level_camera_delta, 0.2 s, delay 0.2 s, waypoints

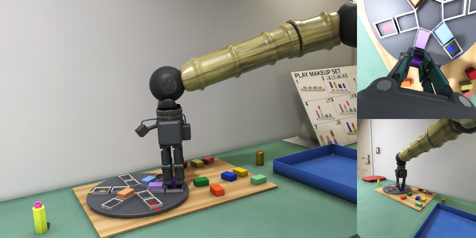R -28 313 831, 1 100 -1, 5 1 100, 23. Camera 371, -1 20 98, 100 5 0

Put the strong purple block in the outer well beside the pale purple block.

R501511500500500500506
